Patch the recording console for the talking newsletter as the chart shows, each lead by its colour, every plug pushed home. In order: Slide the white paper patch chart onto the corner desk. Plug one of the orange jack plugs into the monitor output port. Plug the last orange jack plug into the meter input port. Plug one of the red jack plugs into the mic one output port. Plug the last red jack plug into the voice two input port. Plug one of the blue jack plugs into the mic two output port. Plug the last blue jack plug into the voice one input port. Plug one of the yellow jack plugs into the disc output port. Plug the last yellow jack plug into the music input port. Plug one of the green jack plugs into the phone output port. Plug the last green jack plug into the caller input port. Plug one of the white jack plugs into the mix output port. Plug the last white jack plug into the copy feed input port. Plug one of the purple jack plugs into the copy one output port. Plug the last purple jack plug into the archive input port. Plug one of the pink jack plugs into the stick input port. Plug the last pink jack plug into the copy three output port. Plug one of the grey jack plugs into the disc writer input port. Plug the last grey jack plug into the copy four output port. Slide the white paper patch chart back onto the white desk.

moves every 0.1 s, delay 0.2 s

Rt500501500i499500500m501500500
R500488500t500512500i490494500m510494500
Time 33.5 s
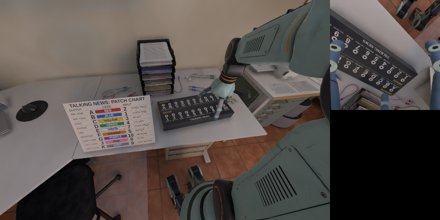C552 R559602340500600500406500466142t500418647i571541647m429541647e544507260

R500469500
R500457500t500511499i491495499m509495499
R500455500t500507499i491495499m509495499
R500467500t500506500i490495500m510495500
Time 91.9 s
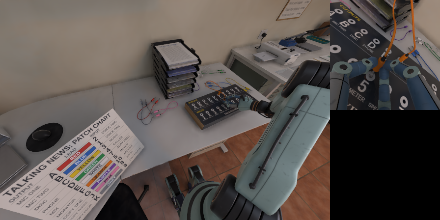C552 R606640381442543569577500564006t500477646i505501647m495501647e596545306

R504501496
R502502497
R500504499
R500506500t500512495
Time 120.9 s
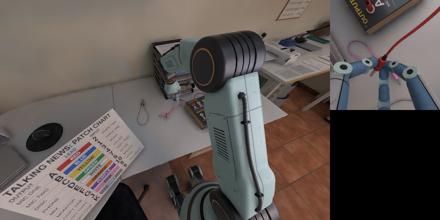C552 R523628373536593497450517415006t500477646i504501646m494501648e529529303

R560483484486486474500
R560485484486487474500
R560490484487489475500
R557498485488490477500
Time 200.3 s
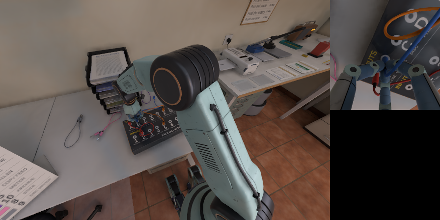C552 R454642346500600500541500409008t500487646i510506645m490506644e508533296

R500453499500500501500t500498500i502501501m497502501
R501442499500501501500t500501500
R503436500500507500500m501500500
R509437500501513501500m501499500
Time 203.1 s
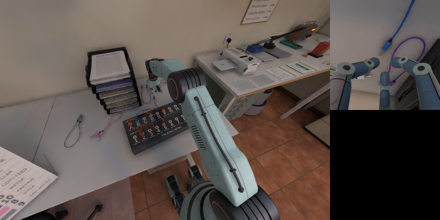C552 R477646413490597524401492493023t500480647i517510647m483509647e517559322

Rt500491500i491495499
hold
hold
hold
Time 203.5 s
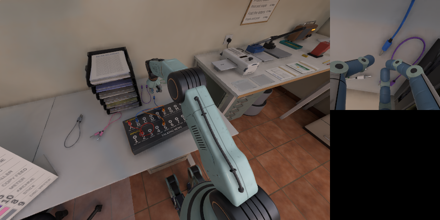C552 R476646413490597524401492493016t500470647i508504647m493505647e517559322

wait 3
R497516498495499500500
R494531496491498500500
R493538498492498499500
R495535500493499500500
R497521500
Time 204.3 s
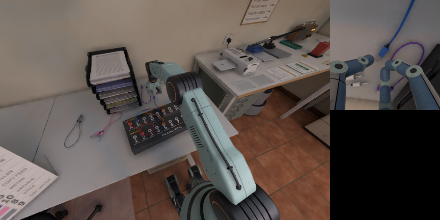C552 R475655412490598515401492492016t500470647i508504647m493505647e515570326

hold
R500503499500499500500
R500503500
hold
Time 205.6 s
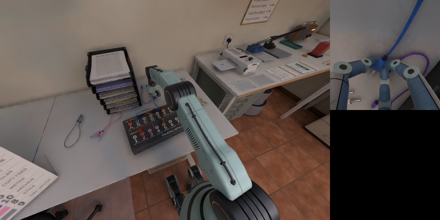C552 R474662412491599511401492491010t500476647i507503648m493503648e514577328

Rt500517492i476487482m525487482
R500500500i476487482m525487482
R500495500
R500489500
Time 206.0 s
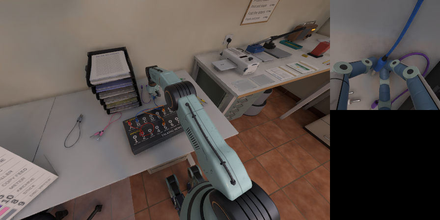C552 R474662412491599511401492491007t500477646i506502647m495502647e514577328

R500484500
R500482500
R500483500
R500487500
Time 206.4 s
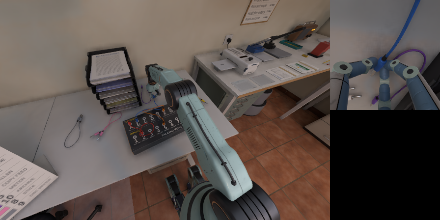C552 R474657412490599511401491491006t500477646i506501647m495501647e515573328

R500492500
hold
hold
hold
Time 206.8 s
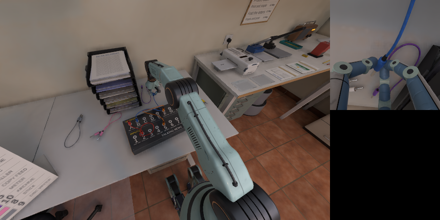C552 R474652412490599511401491491006t500477646i506501647m495501647e515572327

R500483500
R500465500500501501500
R500449499498503504500
R501440498496505507500
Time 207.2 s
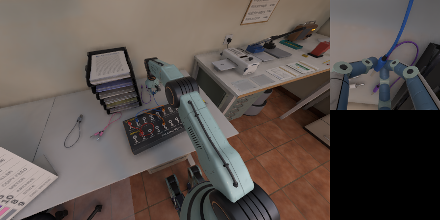C552 R474645412490599511401491492006t500477646i506501647m495501647e515568326

R501435493494507510500
R500434484491508511500
R500440471486509510500
R499449458480509509500
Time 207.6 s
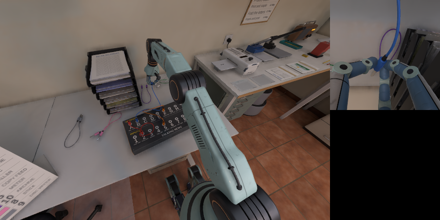C552 R474617408478597504403477503006t500477646i506501647m495501647e520560324

R499465448473507506500
R499480443470505503500
R497491443473506504500
R497496444478508505500
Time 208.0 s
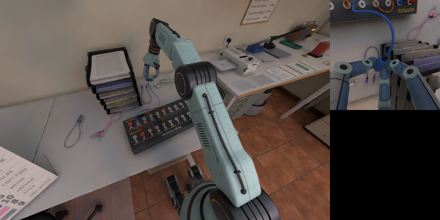C552 R473601386467591474407473523006t500477646i506501647m495501647e523552321

R495499440480510505500
R491501435479512505500
R485502434479512505500
R480503434478512504500
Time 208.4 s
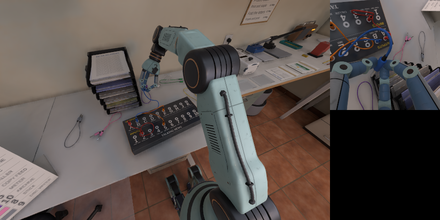C552 R469599360455577454414476545006t500477646i506501647m495501647e527534308

R475507437479512503500
R470511440480512502500
R472526450482511502500
R479544463484510502500
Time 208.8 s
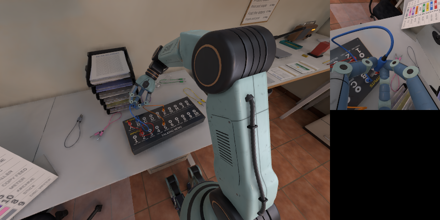C552 R458601332442558443425489565006t500477646i506501647m495501647e528525297

R488557478488508501500
R496565491492505500500
R500560498496503500500
R500548500
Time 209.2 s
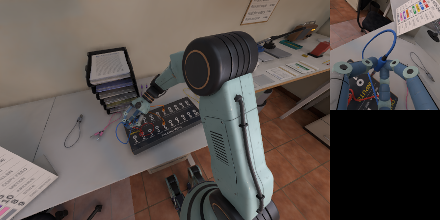C552 R452624321434546441433500575006t500477646i506501647m495501647e522532304

R500529499
R500511499
R501502500
hold
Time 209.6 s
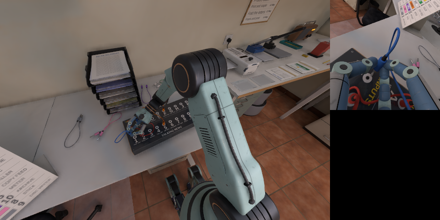C552 R452637321433545441434501575006t500477646i506501647m495501647e519540310

R500500500
hold
R501500500t500518492i474487480m525487480
R503501500m526486479
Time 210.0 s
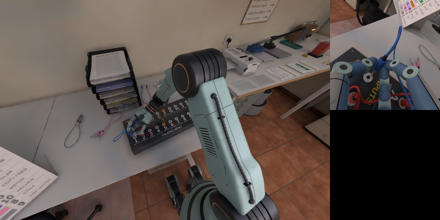C552 R452637321433546441434501575006t500477646i506501647m495501647e520540310

R504503499t500518491
R503503500
R501504500
R500506500
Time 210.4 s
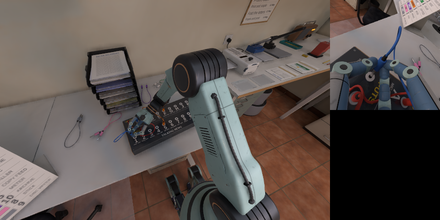C552 R453638321433546441434501575006t500478646i506501647m496501647e520540311

R501506501t500518492
R502504503
R503503503
R504501503
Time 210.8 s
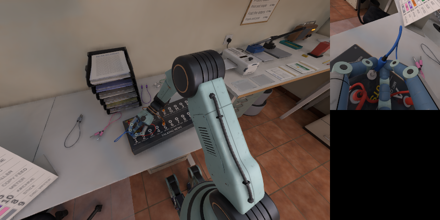C552 R454640321433545441434501575006t500478646i506502647m496502647e520542312

R503501503
R502503502
R501505500
R501506500
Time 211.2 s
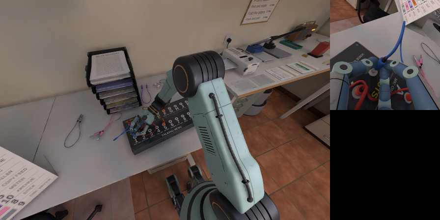C552 R455641322433545441434501575006t500478646i506502647m496501647e520542313

R500506500i473487479
hold
R500503500
hold
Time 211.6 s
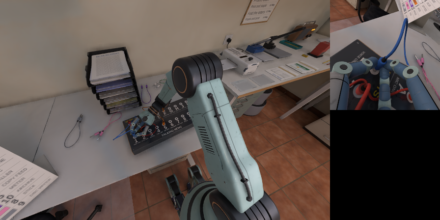C552 R455643322433545441434501575006t500478646i506501647m496501647e520544314

hold
Rt500517492i476488481m523488481
Rt500512496i488495491m510495491
Rt500505500i504505498m494505498
Rt500502501i511508500m487509500
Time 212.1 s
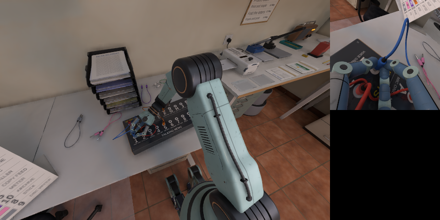C552 R455643322433545441434501575006t500478646i506502647m496502647e520544314

Ri511507500m487507500
Ri510505501m488506501
Rt500502499m490504501
Rt500503499i502501500m491504501
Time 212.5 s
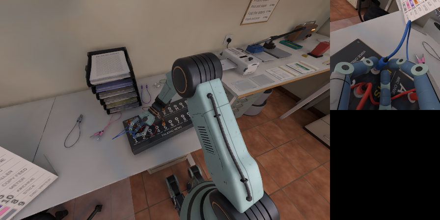C552 R455643322433546441434501575022t500478647i516510647m487509645e520544314

R499500501502500497500m491504502
R499499500506500492500m490504503
R498498499511500488500t500503499m490504503
R498497498515500484500
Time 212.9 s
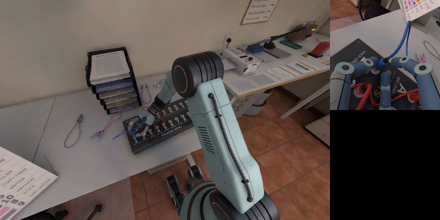C552 R455643322436552443434501575026t500478647i518511647m483511645e520541311

R498496497517500481500m494501502
R498496496518500478500t500503499m498500501
R498495495519500477500m500499500
R498493495520500477500m503499499
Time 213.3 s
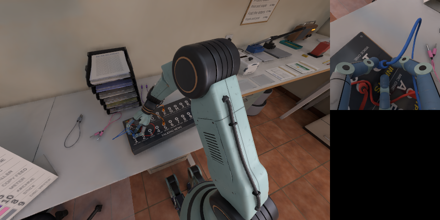C552 R455643321454579459434501576030t500480646i518511647m475513648e519529299

R499492494520500478500t500499500m506498499
R499492495519500479500
R499493496517500481500m504498499
R500494496514500484500t500499500
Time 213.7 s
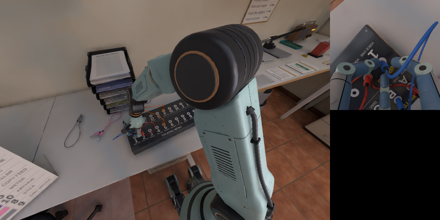C552 R455640320483597485435501576026t500481646i518511647m480511647e517522287

R500495497510500489500
R500497499505500495500m501500500
hold
hold
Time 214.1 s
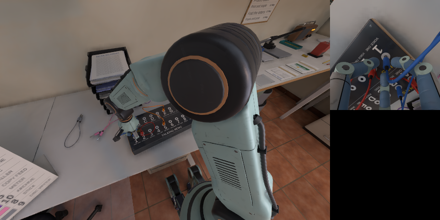C552 R455638319500600500435500576026t500480646i518511647m482510647e514521283

R498498499500500499500t500504500i496498500m504498500
R497496498m504497500
R498498498t500504500i496497500m505497500
R499499499t500504500i496497500m505497500
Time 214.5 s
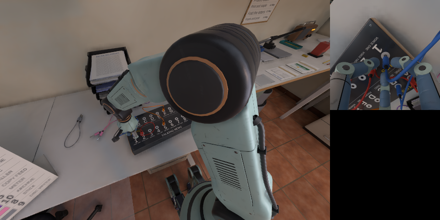C552 R454637318501600500435500576020t500482646i516509647m484509647e514521282

Rt500504500i496497500m505497500
R500500500t500504500i495498500m505497500
R501501501t500504501i495497500m505497500
R502503502t500504501i495497500m501500500
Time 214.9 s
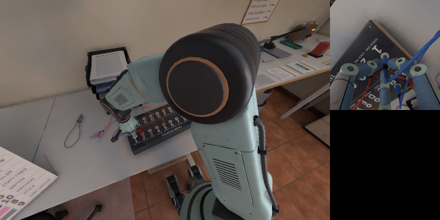C552 R454637318501600500435500576010t500487646i511506647m489506647e514521282

R501507502t500505500i495497500m500501499
R500511501t500501499i498499499m503499499
R500514500t500506496i493496495m510495495
R501517499t500505497
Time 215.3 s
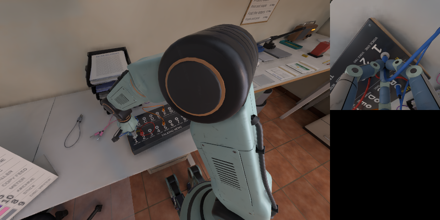C552 R454638319500600500435500576004t500490647i508505647m490505647e513522283

R500515499m509496496
R500511499
hold
hold
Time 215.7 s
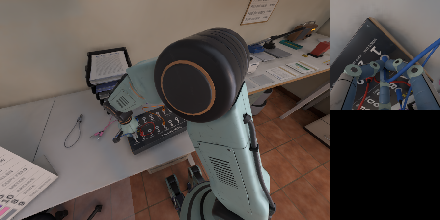C552 R454641319500600501435500576003t500490646i508504646m492504646e512523284

hold
Rm508496497
R500509499t500501499i498499499m503499499
R500507499t500494500i505503500m496503500
R500503499t500491501i508505501m492506501
R501489499t500490501i509506501m491506501
R500471500i508505501m491506501
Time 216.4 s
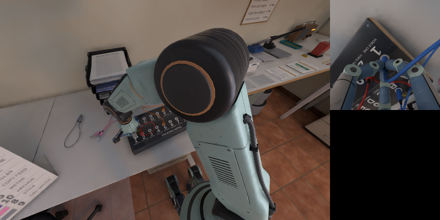C552 R454641319500600501435500576006t500488646i509505645m491505645e512523284

R500453500t500498499i503502500m496502500
R500443500m499500500
R501437500500501500500t500501500
R504437503500503499500
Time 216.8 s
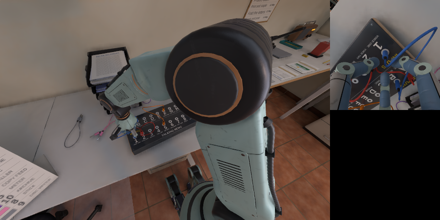C552 R455626319500600501435500576025t500480646i518510646m482510646e519517278

R519450514500507498500i499500500m501500500
R537469525499512497500
R548486533499515497500
R553499536500516496500
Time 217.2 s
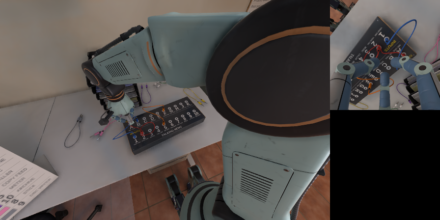C552 R461602323501600501441500581024t500481647i517510646m483510646e529513274

R554507537500517495500
R555510538500519495500
R554512538500520495500
R555513538500521495500
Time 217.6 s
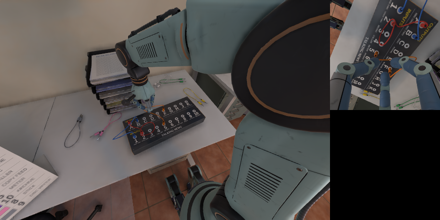C552 R484602338506600498463504593023t500481647i517510646m483510646e533512276

R555514538501521495500
R554513538501521495500
R555513538500522495500
R555514538500522495500
